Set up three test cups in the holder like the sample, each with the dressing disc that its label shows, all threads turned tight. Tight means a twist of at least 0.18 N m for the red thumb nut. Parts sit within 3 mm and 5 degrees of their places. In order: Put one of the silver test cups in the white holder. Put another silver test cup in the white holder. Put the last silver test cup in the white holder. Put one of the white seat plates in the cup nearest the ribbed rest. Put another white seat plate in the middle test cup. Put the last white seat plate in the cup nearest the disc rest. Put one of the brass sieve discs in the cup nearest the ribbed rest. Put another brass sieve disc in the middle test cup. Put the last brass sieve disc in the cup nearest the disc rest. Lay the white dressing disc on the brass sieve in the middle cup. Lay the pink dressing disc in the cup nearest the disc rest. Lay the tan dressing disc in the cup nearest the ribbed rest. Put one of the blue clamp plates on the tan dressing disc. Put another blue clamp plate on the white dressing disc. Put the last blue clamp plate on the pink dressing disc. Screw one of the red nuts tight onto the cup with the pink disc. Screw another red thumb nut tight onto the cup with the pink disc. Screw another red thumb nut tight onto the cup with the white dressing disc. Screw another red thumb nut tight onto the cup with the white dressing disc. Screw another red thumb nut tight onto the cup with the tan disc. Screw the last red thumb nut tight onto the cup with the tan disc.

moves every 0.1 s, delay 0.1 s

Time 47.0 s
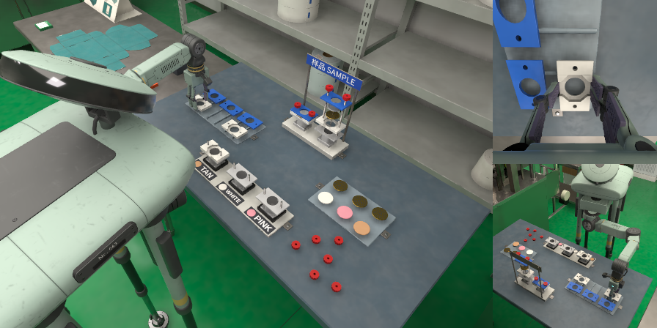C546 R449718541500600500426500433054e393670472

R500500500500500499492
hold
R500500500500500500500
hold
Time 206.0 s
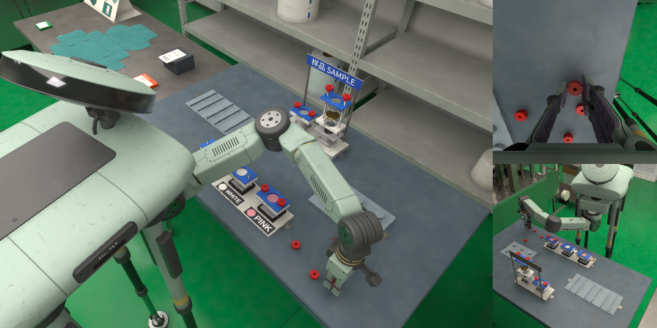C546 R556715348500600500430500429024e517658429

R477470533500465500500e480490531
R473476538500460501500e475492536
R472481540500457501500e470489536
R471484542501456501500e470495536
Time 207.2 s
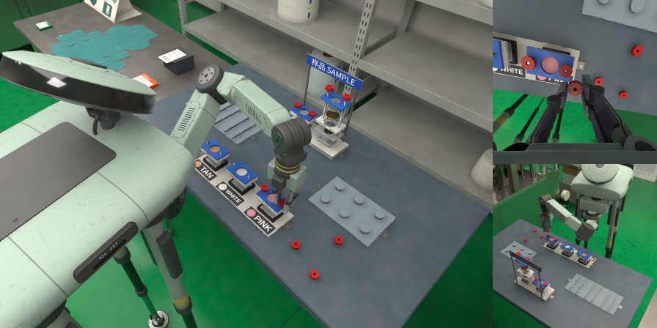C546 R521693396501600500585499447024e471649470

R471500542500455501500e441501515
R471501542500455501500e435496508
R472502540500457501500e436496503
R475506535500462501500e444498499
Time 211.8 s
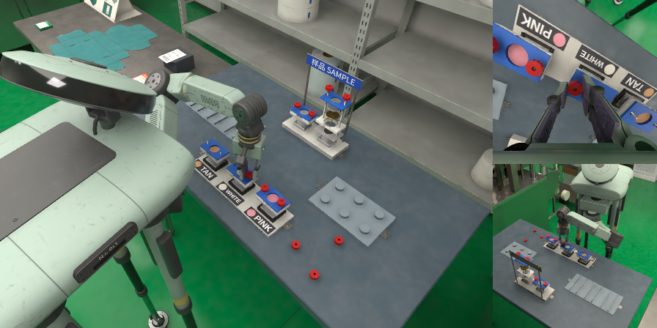C546 R500701427500600500410500543024e431662482

R500501500500556500500e499499500
R499501500500556500500e501503501
R499501500500556500500e500503501
R500501500500556500500e506511504
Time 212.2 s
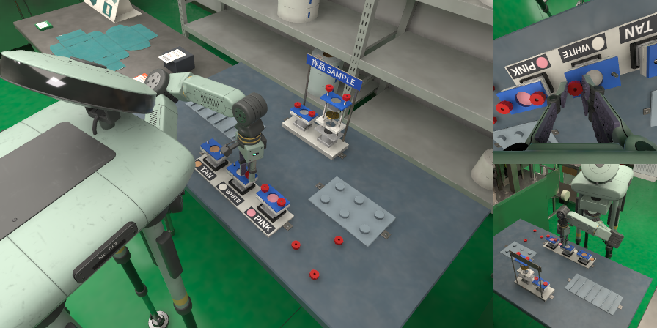C546 R500701427500600500469500595024e431662482

R500501500500551500500
R500501500500533500500
R500501500500513500500
hold
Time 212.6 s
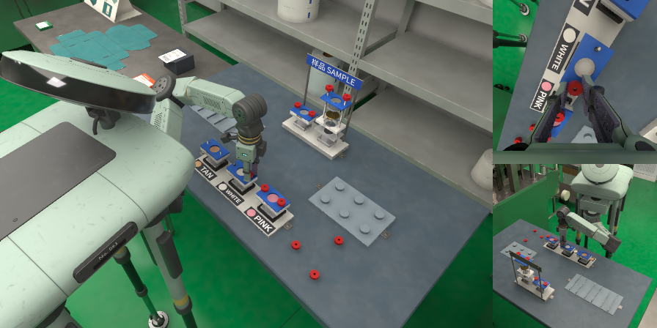C546 R500701427500600500536500593024e435668484

hold
R500501501500477500510e489484495
R500501500500454500500
R500500500500445500500e477464486
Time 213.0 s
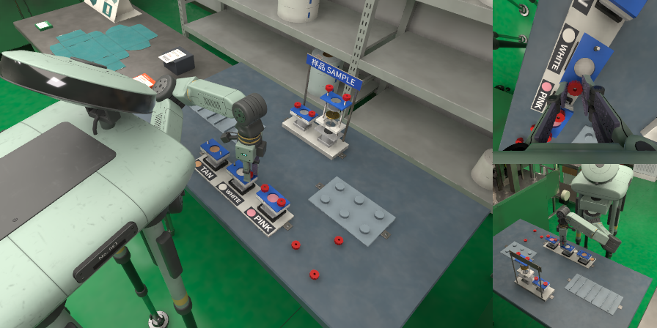C546 R500701427500600500527500596026e434666484

R500500500500445500500
R500499500500444500500e486478490
R500499500500444499500e494492496
R501500501500446499500e496496498
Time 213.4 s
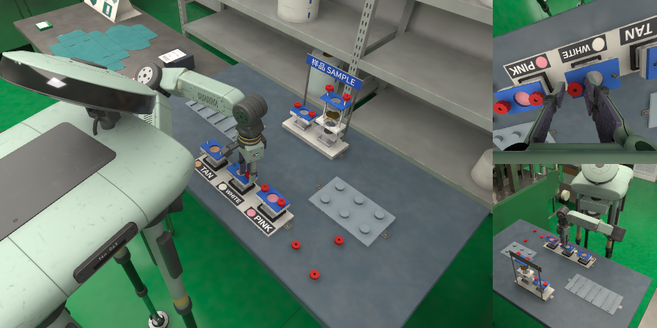C546 R499701427500600500448499585034e426653478

R500501501500444500500e499499499
R500500500499445500500e500501500
R500500500500445500500e500501501
R500500500500445500500e500500500
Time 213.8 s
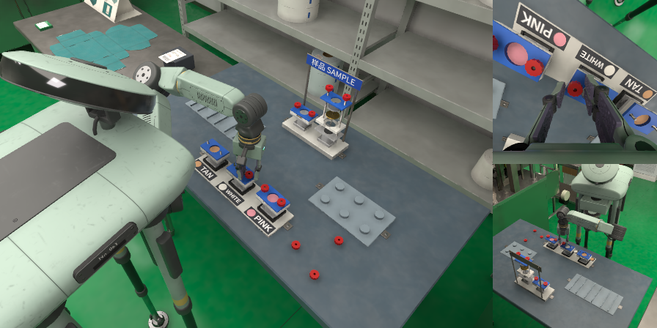C546 R500702427500600500402500521034e426652478

R500500500500445500500e501503502
R500500500500445500500e499501501
R500500500500446500500e498497498
R500500500500444500500e498498499
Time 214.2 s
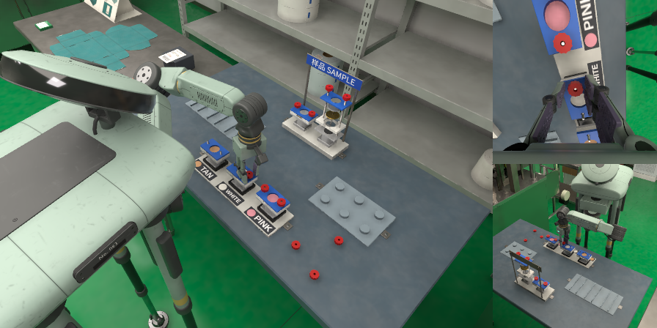C546 R500701427500600500417500444034e426653478

R500500501500444500500e501503502
R500500500500444500500e501503502
R500500500500445500500e499498499
R500500500500444500500e499499499
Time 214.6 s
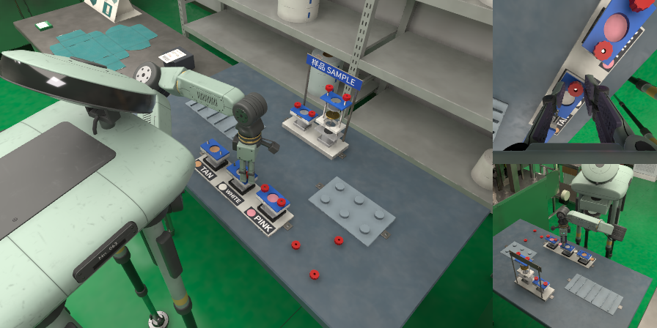C546 R500702427500600500484500401034e426653478

R500500500500444500500e500500500
R500500500500444500500e501501500
R499500500500445500500e500499499
R499500500500445500500e501502500
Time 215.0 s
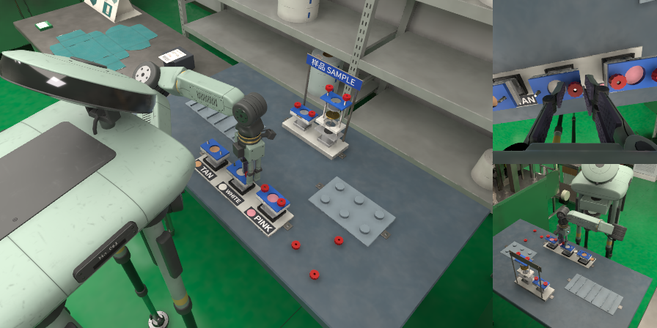C546 R500701427500600500561500420034e425652478

R500500500500444500500e500500500
R500500499500445500500e500497498
R500500499500449500500e501500500
R500500500500467500500e502504502
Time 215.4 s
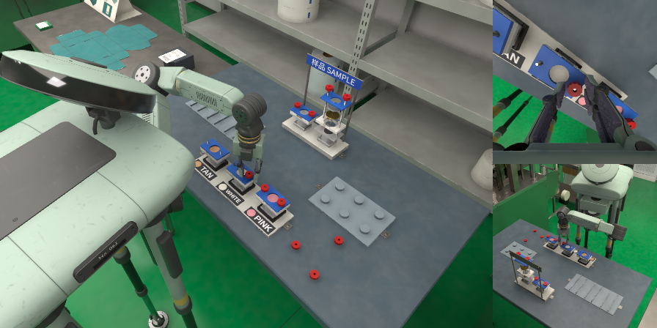C546 R499701427500600500599500490034e425652477

R500500500500487500500
R500500500
R500500500500500500482
hold
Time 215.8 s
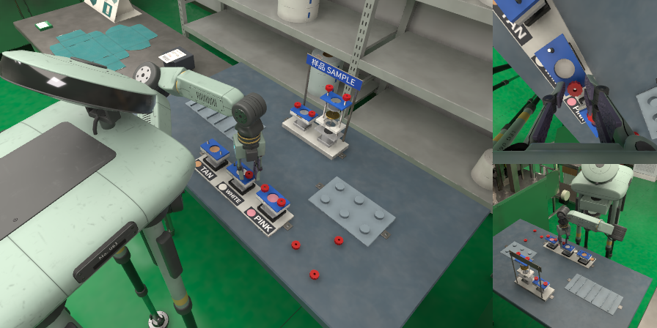C546 R499701427500600500598500519034e425653478

hold
hold
hold
hold
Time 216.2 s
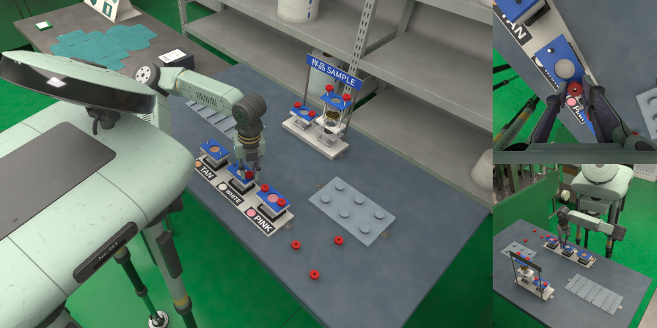C546 R499701427500600500598500519024e425653478

hold
hold
R500500500500504500490
R500500500500524500500
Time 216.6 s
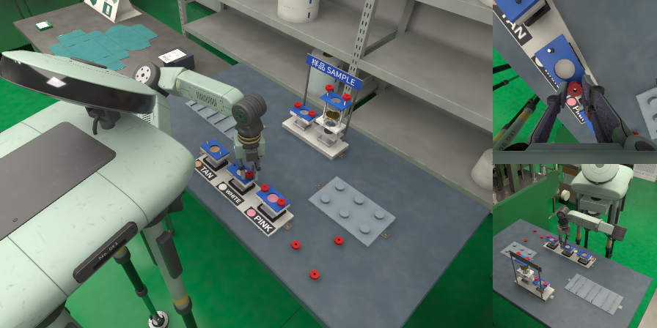C546 R499702427500600500598500519024e425653478

R500500500500544500500e518530514
R500500500500554500500e517526511
R501500500500557500500e506509504
R500500500500557500500e502503501
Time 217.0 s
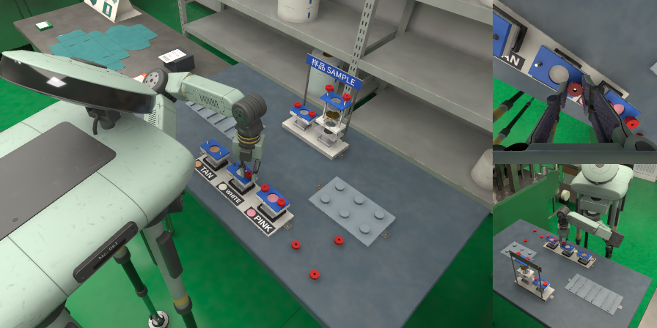C546 R499702427500600500594500466024e430661482

R500500501500556500500e502503501
R500500501500557500500e501501500
R500500500500557500500e499496498
R500500500501558500500e499497499
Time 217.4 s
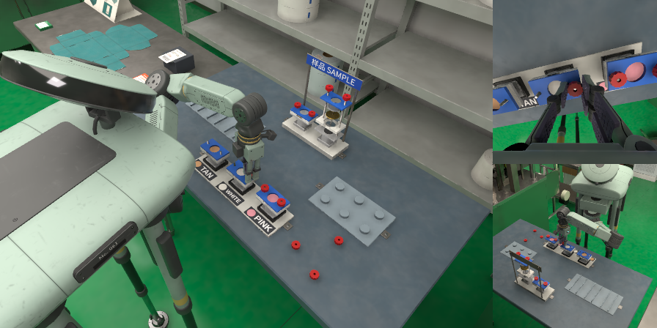C546 R500702427500600500538500408023e431662482

R500500500500557500500e502502501
R500500500500556500500e500500500
R500500500500558500500e500498499
R500500500500556500500e499499500
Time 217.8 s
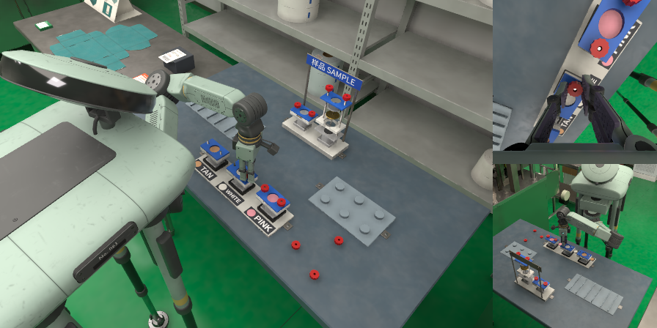C546 R500702427500600500456500410023e431662482

R500500500500557500500e501500500
R500500500500558500500e500498499
R500500500500558500500e500500500
R500500500500557500500e501502501
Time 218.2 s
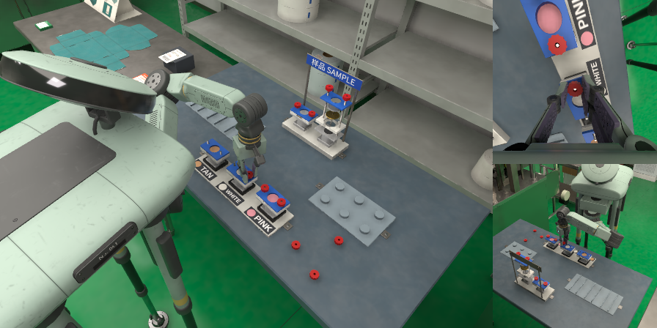C546 R500702427500600500404500472023e431662482

R500500500500557500500e500501501
R500500500500556500500e498497499
R500500500500557500500e499498499
R500500500500557500500e501503501
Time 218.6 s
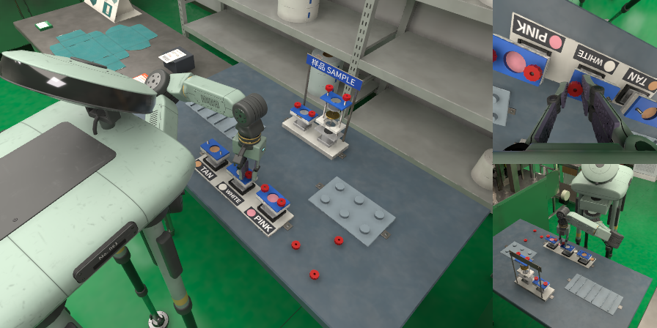C546 R500702427500600500415500552023e431662482

R500500500500557500500e500501501
R500500500500556500500e500500500
R500500500500557500500e505508503
R500500500500556500500e507512504
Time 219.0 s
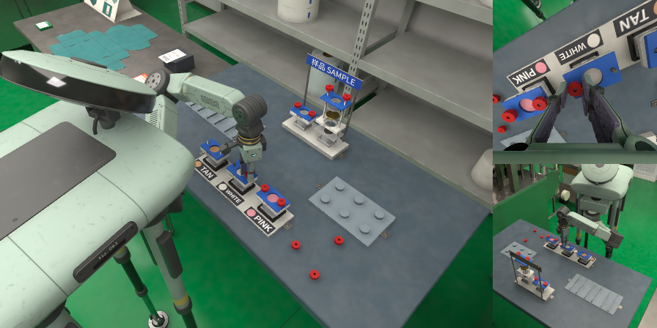C546 R499702427500600500482500598023e431662482

R500500500500553500500e511518506
R500500500500534500500
R501500500500513500500
hold
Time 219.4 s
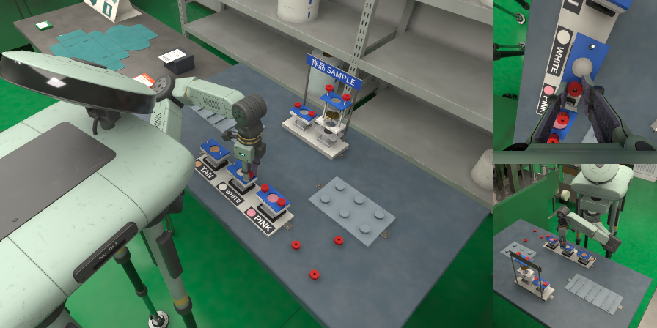C546 R499702427500600500549500587023e435668484

hold
R500500500500477500510
R500500500500454500500e480469490
R500500500500444500500
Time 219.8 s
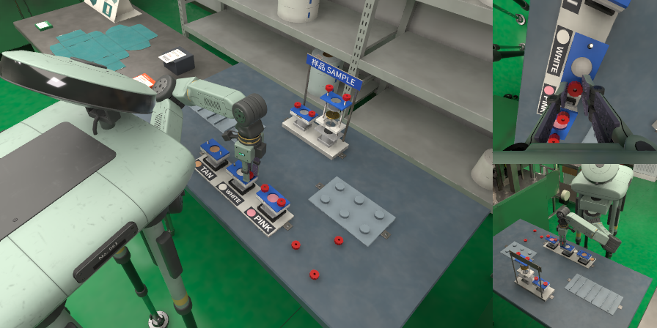C546 R500702427500600500540500592026e434667484

R500500500500443500500
R500500500500444500500e486477489
R500500501500443500500e493489494
R500500500500444499500e499501500
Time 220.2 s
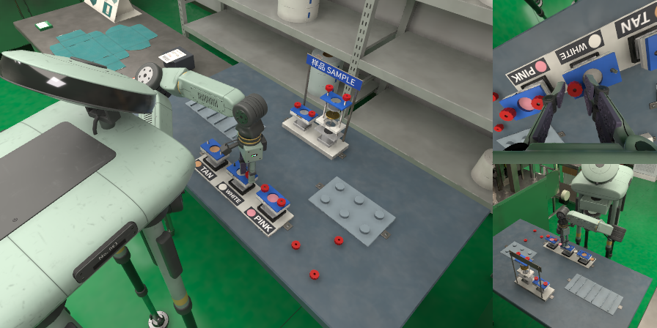C546 R500702427500600500459500591034e426653478

R500500500500443499500e499501500
R500500500500443500500e500501501
R500500500500443500500e500500500
R500500500500444500500e500500500
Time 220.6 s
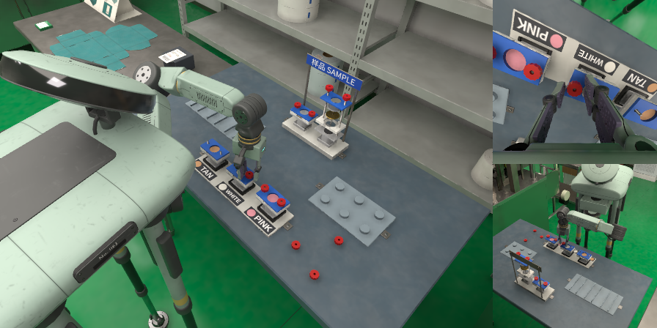C546 R500702427500600500405500530034e426652478

R500500500500444500500e498499500
R500500501500444500500e500502501
R500500501500443500500e498500500
R500500500500444499500e499500500
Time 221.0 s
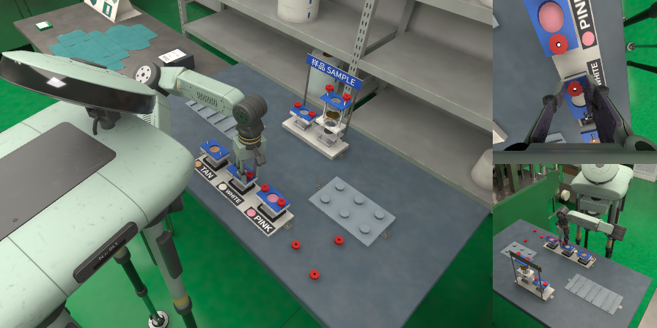C546 R500702427500600500413500450034e426653478

R500500500500443500500e499499500
R500500500500443500500e500501501
R500500500500442500500e501503501
R500500499500443500500e501502501
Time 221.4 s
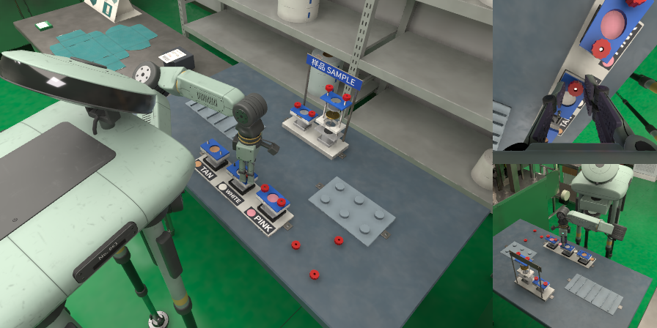C546 R500702428500600500478500402034e425652478

R500500500500444500500e498496498
R500500500500443500500e498498499
R499500500500442500500e499499499
R500500500500444500500e500501501
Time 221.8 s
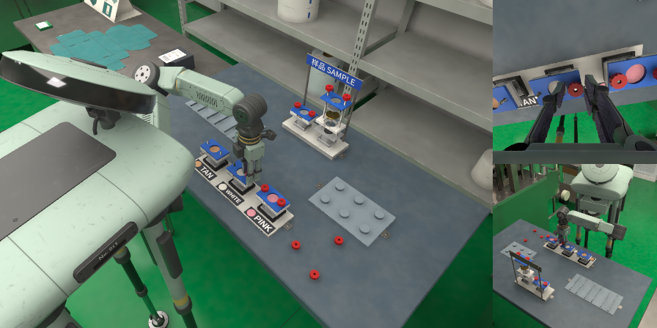C546 R500702427500600500559500419034e425652477

R500500500500443500500e502502501
R500500499500444500500e501501501
R500500500500447500500e498495497
R500500500500467500500
